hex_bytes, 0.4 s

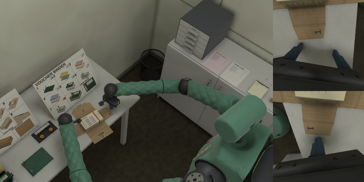R -49 1829 1137, 3 100 0, -82 2 57, 0. L -311 1828 901, -1 100 -2, 36 -2 -93, 96. Base. Camera 1848, 5 82 57, 100 -7 0

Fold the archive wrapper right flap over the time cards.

7FC8018567F180E81BFFF8027F9852800800800209800800800
